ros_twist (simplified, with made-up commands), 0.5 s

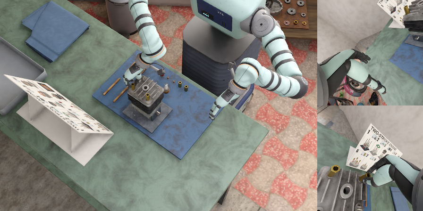R 639 -42 245, 2 -1 -100, 87 -50 2, 2, tips 12 29 105, 14 50 106, 6 37 58. L 539 307 286, 0 0 -100, -98 18 0, 81, tips 13 7 104, 17 -86 105, 3 -86 105. Base. Camera 1276 623 1719, -37 -31 -87, -62 79 -2

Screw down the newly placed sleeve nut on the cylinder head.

right_twist: {linear: {x: 0.000, y: 0.000, z: 0.000}, angular: {x: 0.00, y: 0.00, z: 0.00}}
right_gripper: {position: 0.006}
right_thumb: {thumb_x: -0.013, thumb_y: -0.026, thumb_z: 0.005}
right_index: {index_x: 0.003, index_y: 0.025, index_z: 0.005}
right_middle: {middle_x: 0.000, middle_y: 0.000, middle_z: 0.000}
left_twist: {linear: {x: 0.000, y: 0.000, z: 0.000}, angular: {x: 0.00, y: 0.00, z: 0.00}}
left_gripper: {position: 0.080}
left_thumb: {thumb_x: 0.000, thumb_y: 0.000, thumb_z: 0.000}
left_index: {index_x: 0.000, index_y: 0.000, index_z: 0.000}
left_middle: {middle_x: 0.000, middle_y: 0.000, middle_z: 0.000}
cmd_vel: {linear: {x: 0.000, y: 0.000}, angular: {z: 0.000}}
